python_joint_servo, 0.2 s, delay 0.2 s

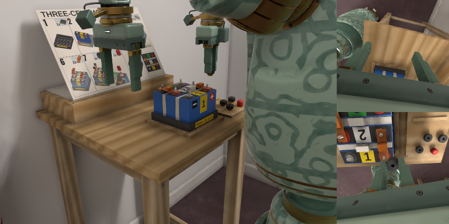R joints 119 22 -109 125 -103 84 -116, 336 -58 161, 1 0 -100, 18 -98 1, 21. L joints 130 61 -121 133 130 -95 5, 355 255 183, -1 0 -100, 100 0 -1, 80. Torso joints 339. Base. Camera -107 615 336, 63 -69 -36, -74 -67 -2
right.servo_j([2.069, 0.379, -1.895, 2.187, -1.804, 1.465, -2.027])
right.gripper.move(0.021)
left.servo_j([2.271, 1.066, -2.104, 2.314, 2.271, -1.661, 0.080])
left.gripper.move(0.080)
torso.move(0.339)
base.move(0.000, 0.000, 0.000)

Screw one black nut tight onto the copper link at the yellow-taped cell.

right.servo_j([2.051, 0.303, -1.910, 2.160, -1.813, 1.425, -2.265])
right.gripper.move(0.001)
